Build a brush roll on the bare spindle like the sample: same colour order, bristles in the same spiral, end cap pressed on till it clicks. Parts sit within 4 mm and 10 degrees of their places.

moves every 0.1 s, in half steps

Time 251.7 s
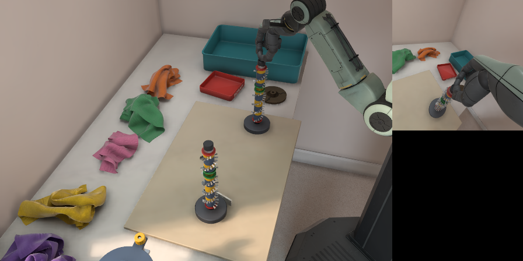C542 R549659514481598499481498598000t523544641i525566644m508553582r487548575e619658439

R537454507t497444513i494562511m500500508r500500507
R555452513t497450499i497542497m500500506
R569448515t500481496
R569454513t500493499i500504499
R559458512
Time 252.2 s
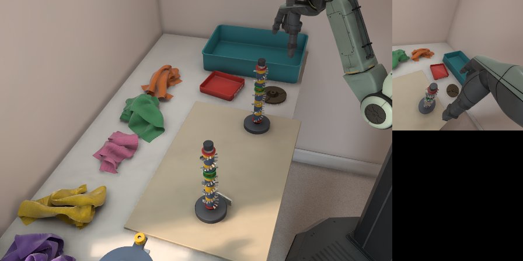C542 R565647518481598498481498598084t520486647i520626648m508553590r487549580e619657445

R543468510
R529480508
R516490504t500501500
hold
hold
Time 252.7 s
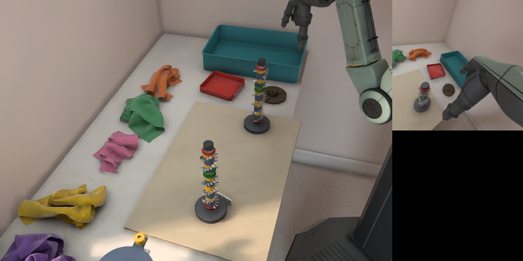C542 R571643519482598498481498598083t520487647i520625648m508553590r487549580e619657448

hold
hold
hold
hold
hold
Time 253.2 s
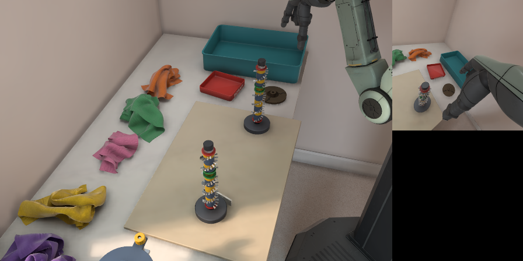C542 R570643519482598498481499598083t519487647i520625648m508553590r487549580e619657448

hold
hold
hold
hold
hold
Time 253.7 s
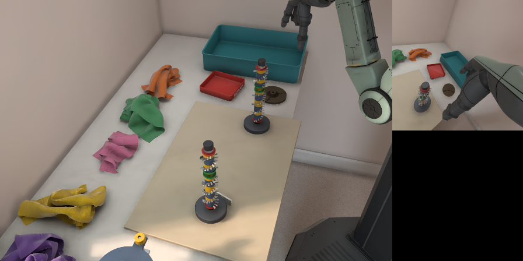C542 R570643519482598498481498598083t519487647i520625648m508553590r487549580e619657448

done
